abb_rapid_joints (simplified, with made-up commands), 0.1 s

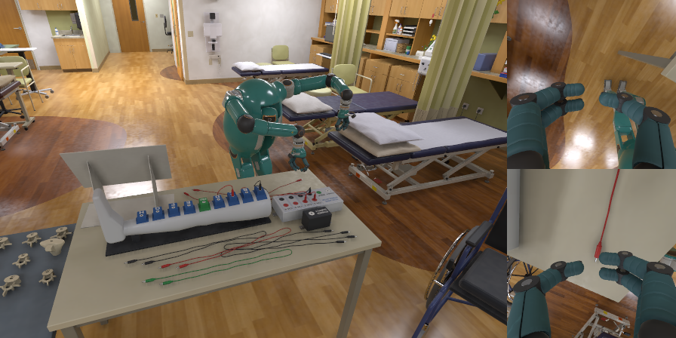R joints 87 48 -81 99 77 -74 -112, 492 -110 77, 14 2 -99, -99 -5 -14, 19, tips 0 -18 130, 12 17 131, -12 17 131. L joints 84 85 -70 107 -82 85 -49, 444 343 196, 0 0 -100, 1 -100 0, 18, tips 0 18 129, 12 -17 131, -12 -17 131. Torso joints 472. Base. Camera 1408 -1298 912, -65 59 -49, 66 75 2
T_ROB_R: MoveAbsJ [86.6,48.3,-81.2,99.1,76.9,-73.5,-111.8], v10, fine, tool0;
T_ROB_R: g_MoveTo 18.7;
T_ROB_R: Set_thumb [0.0,-18.4,129.8];
T_ROB_R: Set_index [11.5,17.5,130.7];
T_ROB_R: Set_middle [-11.5,17.2,130.6];
T_ROB_L: MoveAbsJ [83.9,84.9,-69.9,106.5,-82.1,85.0,-48.6], v10, fine, tool0;
T_ROB_L: g_MoveTo 18.2;
T_ROB_L: Set_thumb [0.0,18.4,129.3];
T_ROB_L: Set_index [11.5,-16.9,130.6];
T_ROB_L: Set_middle [-11.5,-16.9,130.6];
Set_torso [472.3];
Set_base [0.0,0.0,0.0];

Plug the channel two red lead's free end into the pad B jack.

T_ROB_R: MoveAbsJ [85.8,40.6,-80.8,89.8,82.2,-76.8,-106.4], v400, fine, tool0;
T_ROB_R: g_MoveTo 18.8;
T_ROB_R: Set_thumb [0.0,-19.0,129.8];
T_ROB_R: Set_index [11.5,18.0,131.0];
T_ROB_R: Set_middle [-11.5,17.7,130.7];
T_ROB_L: g_MoveTo 18.5;
T_ROB_L: Set_thumb [0.0,18.2,129.3];
T_ROB_L: Set_index [11.5,-16.6,130.6];
T_ROB_L: Set_middle [-11.5,-16.6,130.6];
